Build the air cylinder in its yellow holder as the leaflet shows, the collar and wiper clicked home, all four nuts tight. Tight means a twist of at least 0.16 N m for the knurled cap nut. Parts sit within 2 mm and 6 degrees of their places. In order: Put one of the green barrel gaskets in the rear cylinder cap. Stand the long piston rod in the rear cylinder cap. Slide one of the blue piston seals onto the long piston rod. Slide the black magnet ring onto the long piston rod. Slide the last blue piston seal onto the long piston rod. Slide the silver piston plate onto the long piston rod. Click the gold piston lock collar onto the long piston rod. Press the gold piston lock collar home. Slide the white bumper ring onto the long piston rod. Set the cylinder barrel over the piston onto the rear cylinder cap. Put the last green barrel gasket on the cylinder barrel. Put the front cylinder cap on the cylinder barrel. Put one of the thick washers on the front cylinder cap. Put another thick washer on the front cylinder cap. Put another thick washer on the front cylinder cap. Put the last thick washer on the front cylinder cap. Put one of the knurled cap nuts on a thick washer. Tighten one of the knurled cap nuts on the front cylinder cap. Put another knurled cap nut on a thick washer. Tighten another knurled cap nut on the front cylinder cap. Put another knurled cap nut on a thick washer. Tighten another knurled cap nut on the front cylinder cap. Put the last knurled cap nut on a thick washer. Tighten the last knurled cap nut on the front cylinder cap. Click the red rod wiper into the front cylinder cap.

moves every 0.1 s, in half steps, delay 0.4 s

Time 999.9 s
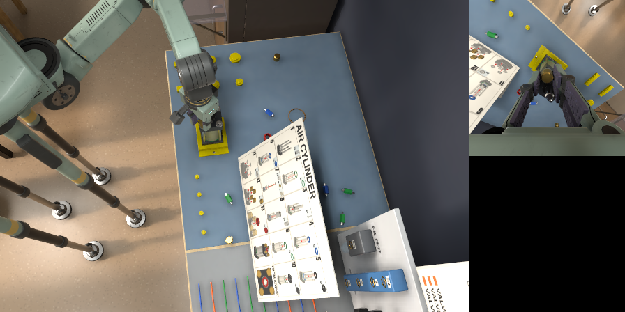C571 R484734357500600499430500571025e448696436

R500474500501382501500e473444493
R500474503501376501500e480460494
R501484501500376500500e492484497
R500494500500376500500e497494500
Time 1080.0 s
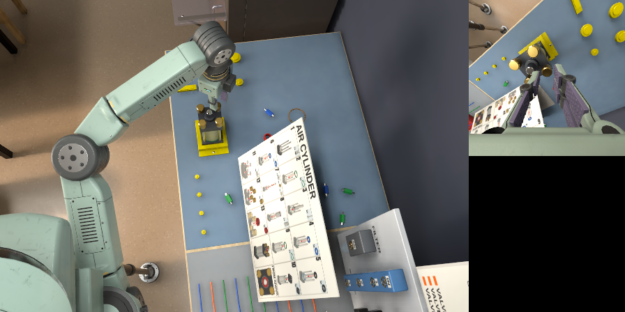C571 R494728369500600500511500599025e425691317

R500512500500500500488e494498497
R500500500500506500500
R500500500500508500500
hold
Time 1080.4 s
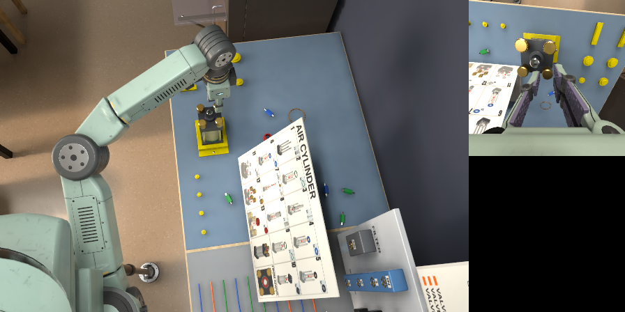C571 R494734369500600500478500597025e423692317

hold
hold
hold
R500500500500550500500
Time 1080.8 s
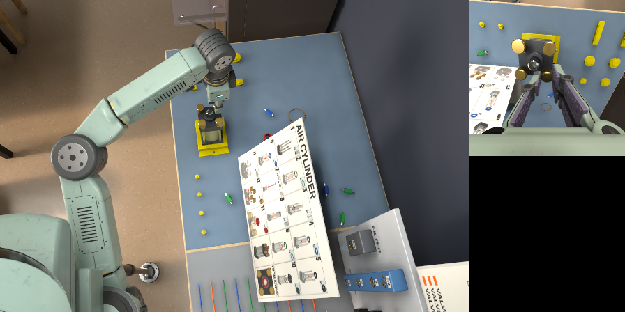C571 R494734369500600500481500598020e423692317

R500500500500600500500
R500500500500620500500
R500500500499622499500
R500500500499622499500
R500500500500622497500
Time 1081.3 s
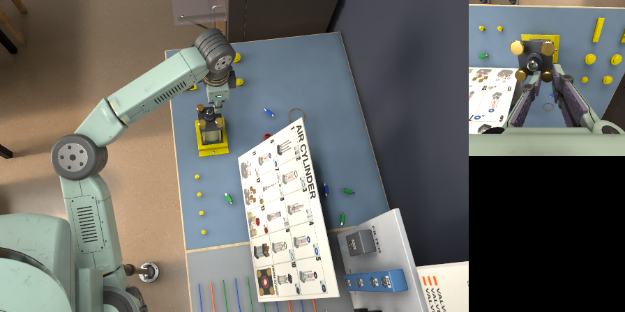C571 R494734369500600500505500600019e423693317

R500500500501622499500
R500500500501622499500
R500500500500622500500
R501500499500624500500e497498497
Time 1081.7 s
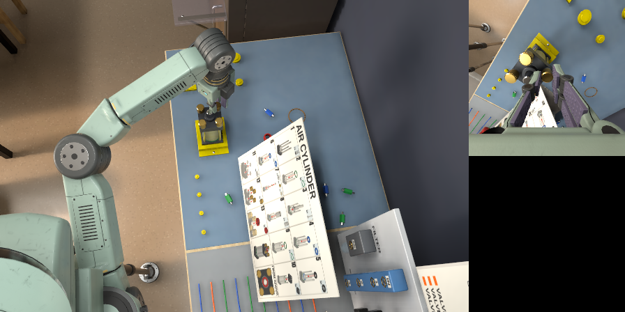C571 R494734369500600499580501559020e423697319

R501500499500622500500
R501500499500616500500
R500500500499572499500
R500500500499528499514
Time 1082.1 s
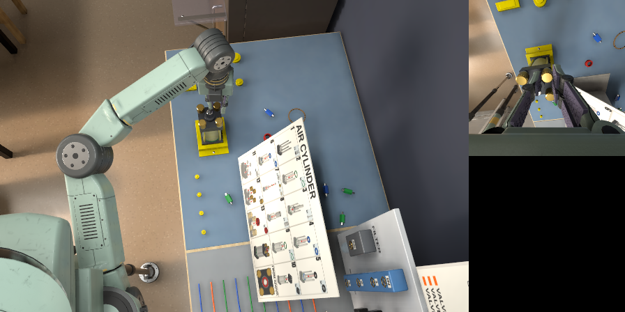C571 R494734370500600500597500476020e424698319

R501500499500504500505
R501500499500500500500
R500500500
R499498501500492500500
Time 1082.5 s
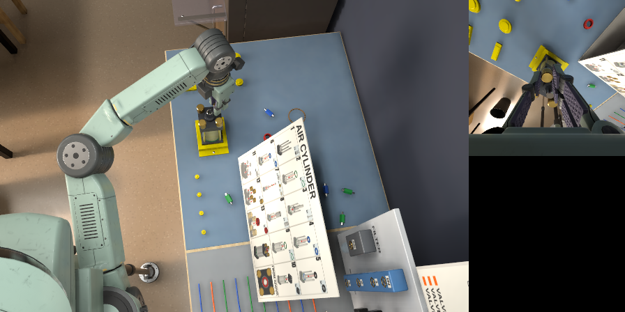C571 R494734370500600500562500421021e424699319

R500488500500450500500
R500478500500404500500
R500472500500382500500
R500474500500378500500
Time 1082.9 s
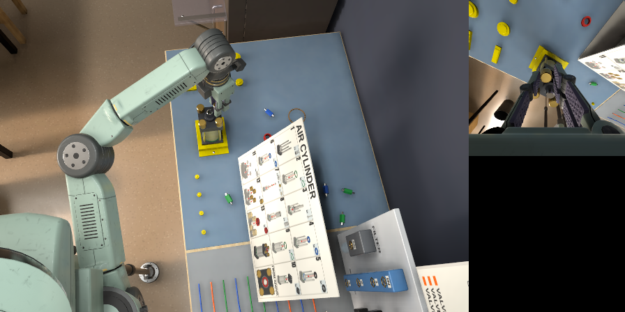C571 R494734369500600500563500423025e424699319

R500484500500378500500
R500494500499376501500
R500500500499374501500
R500500500500376500500e499496499
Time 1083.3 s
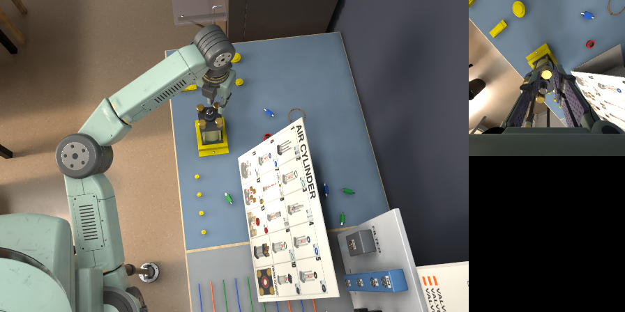C571 R494729369500600500599500489025e425694318

R500500500500374500500
R500500500500378500500e499502501
R500500500500374500500e501500501
R500504500500382500500e499504501
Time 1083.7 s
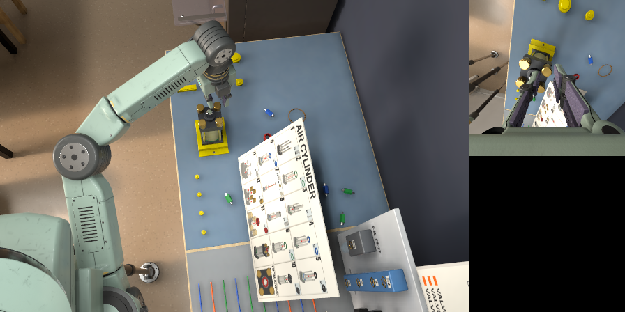C571 R494728369500600500570500571025e425691317

R500522500500426500500
R500540500500470500500e490508501
R500534500
R499514499500500500488
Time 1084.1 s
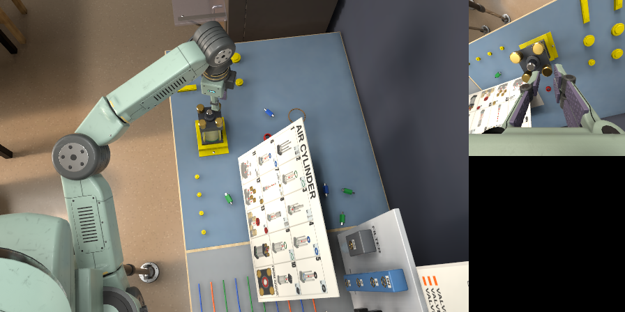C571 R494728369500600500491500600025e425691317

R499500499500504500500
R499500501500508500500
hold
hold
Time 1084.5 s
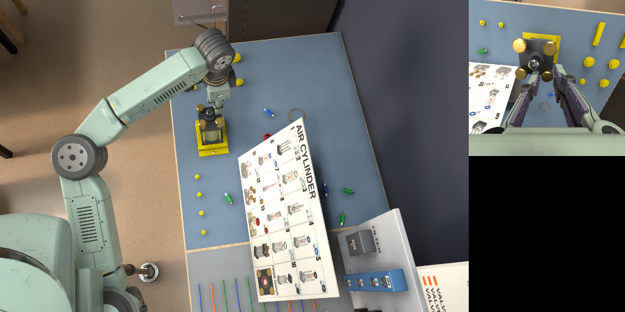C571 R494734369500600500478500598024e423692317

R500498500500550500500
R500498500500600500500
R500498500500622500500
R500498500500622500500
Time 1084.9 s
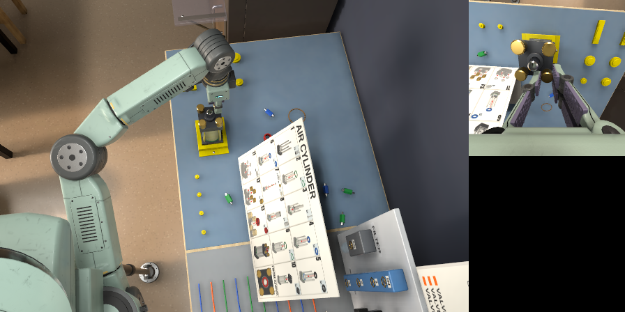C571 R494734369500600500481500598019e423692317

R500498500499622499500
R500498500499620499500
R501498499501624499500
R501498499501624499500
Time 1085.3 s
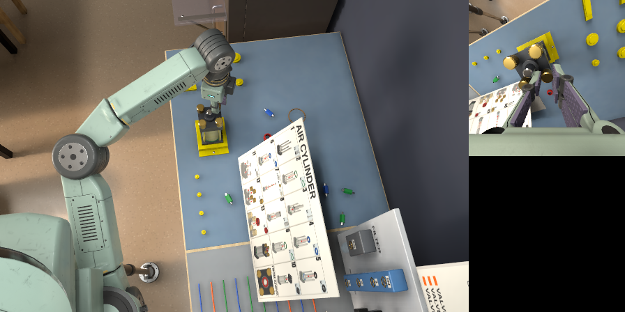C571 R494734369500600500557500582019e423695318

R501498499501624499500e499502501
R501498499499624499500e500492497
R501498499499624499500
R501498499500616500500
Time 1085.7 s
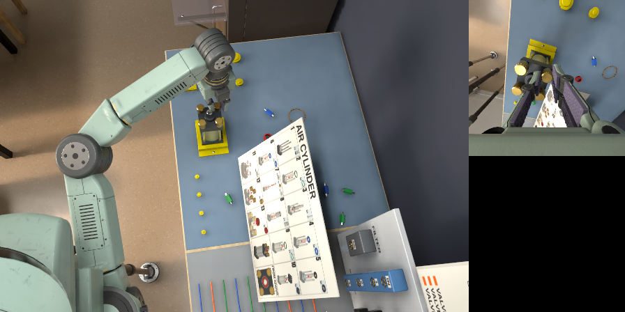C571 R494734370500600500598500520019e423698319

R501498499500574500500
R500498497500530500515
R499498499499504499505
hold
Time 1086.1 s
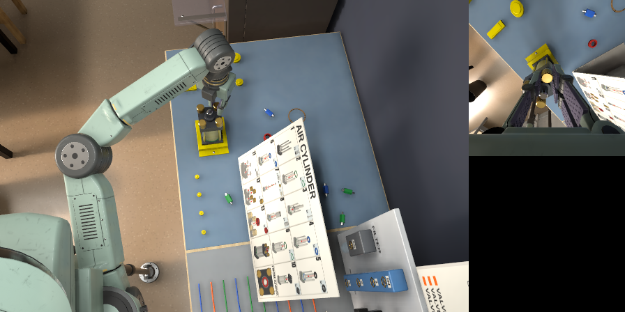C571 R494734370500600500578500437019e423698319

R500500500
R500500500500492500500
R500490500500450500500
R500478500500404500500
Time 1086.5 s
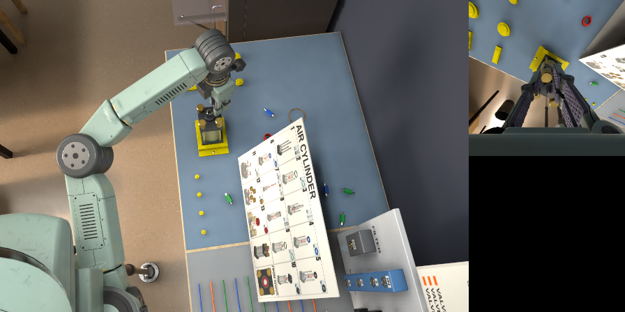C571 R494734369500600500562499421025e423699319

R500472500499382501500
R500472500499376501500
R500482500500376500500
R500494500501378501500
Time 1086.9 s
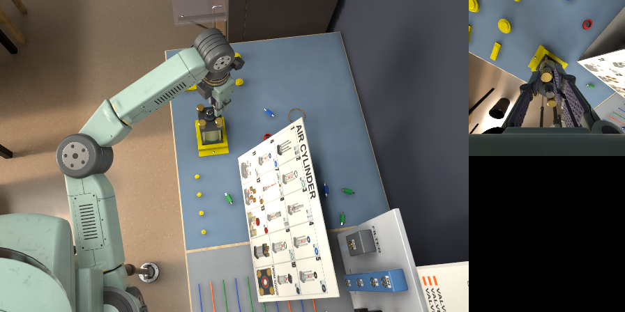C571 R494732369501600500578499438025e424697319

R500500500500374500500e500492497
R500500500499374501500
R500500500500374500500e501500501
R500498500500374500500e500502503
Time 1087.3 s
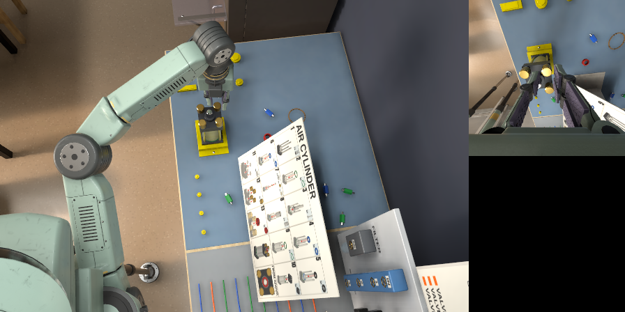C571 R494728369500600500595500532025e425691317

R500500500500376500500
R500504500499382501500e500502500
R500524500500424500500
R500542500
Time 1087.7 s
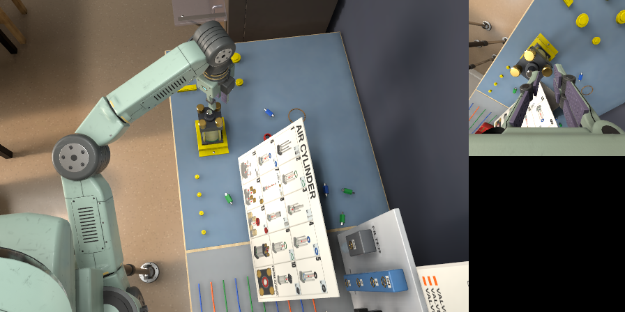C571 R494728369500600500544500590025e425691317

R500534500
R500514500500500500488
R500500500500504500500
R500500500500508500500
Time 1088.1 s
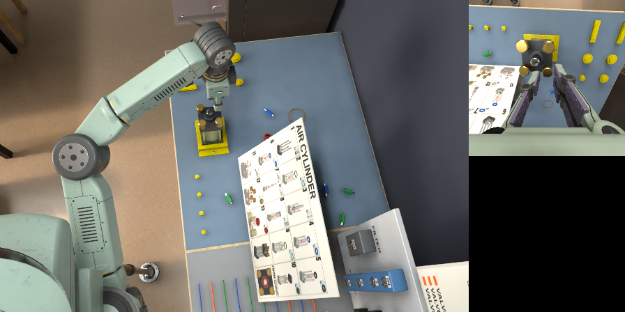C571 R494731369500600500478500598025e423692317

R500500500
hold
hold
hold
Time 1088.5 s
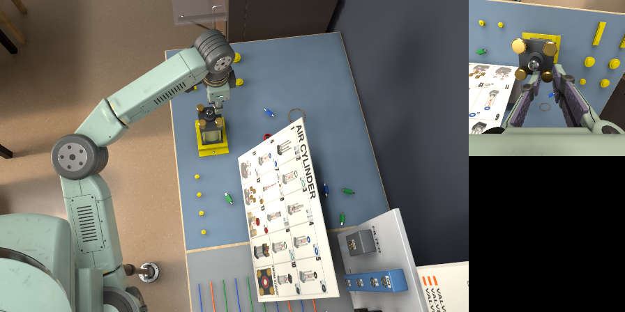C571 R494734369500600500480500598020e423693317

hold
R500500500500550500500
R500500500500598500500
R500500500500620500500
R500500500500622500500
R500500500500622500500
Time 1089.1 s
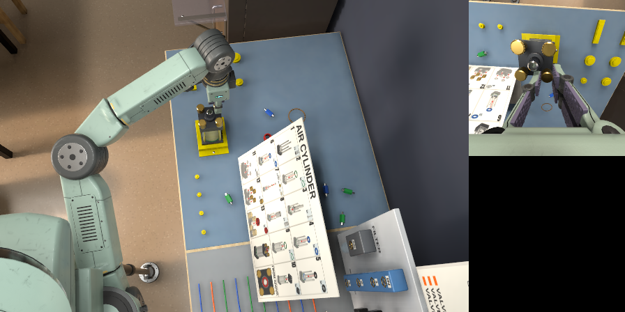C571 R494734369500600500485500599019e423694317

R500500500500624500500
R500500500499624499500
R500500500499624499500
R501500499500624500500e500492497
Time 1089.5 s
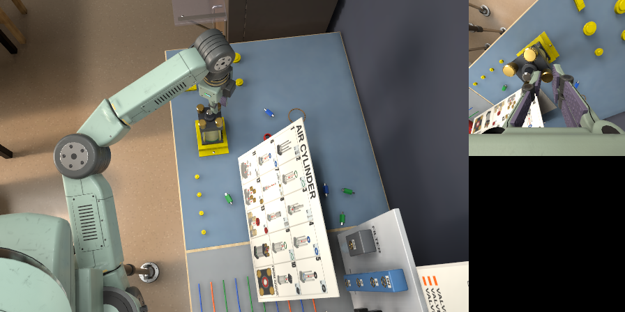C571 R494734369500600500564500576019e423697319

R501500499501624499500
R501500499500624497500
R500500500499616499500
R501498499500574500500
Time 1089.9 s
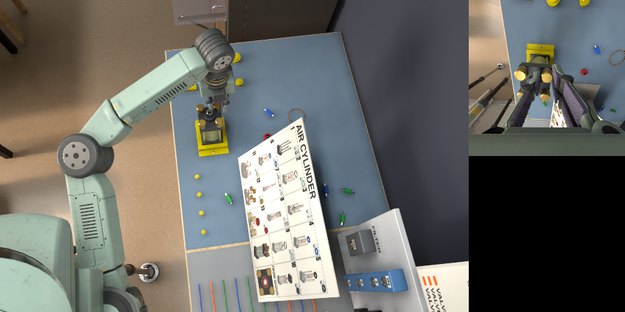C571 R494734370500600499600500499019e424698319

R501498499500528500515
R501498499500504500505
hold
hold
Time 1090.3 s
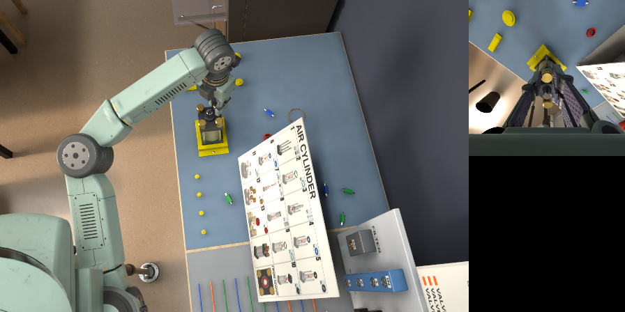C571 R494734370500600500566500425019e424700320

R499500501500492500500
R499490501500450500500
R500478500500404500500
R500470500500380500500
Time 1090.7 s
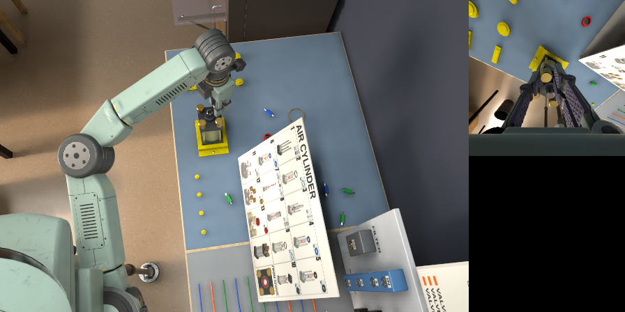C571 R494734369500600500562500421025e424700320

R499472499500376500500
R500482500500374500500
R500492500500376500500
R500500500500376500500
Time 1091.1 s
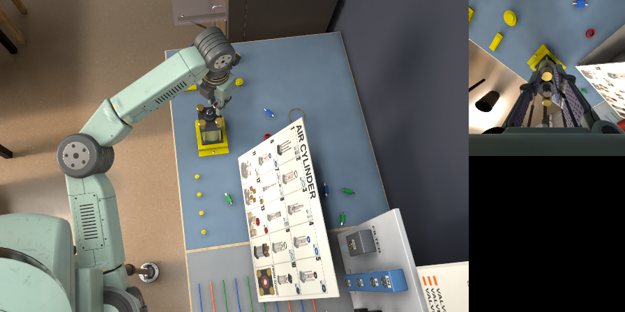C571 R494731369500600500590500456025e424696319

R500500500500374500500e499490496
R500500500499376499500e500500500
R500500500500374500500e500500500
R500500500499378501500e501502501
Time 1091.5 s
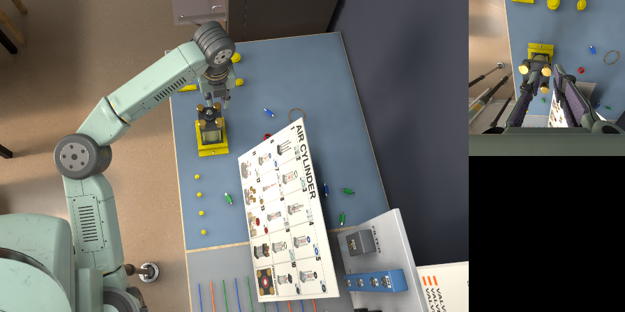C571 R494728369500600500590500543025e425691317

R500504500499386501500
R500524500500424500500
R500542500500470500500
R500534500
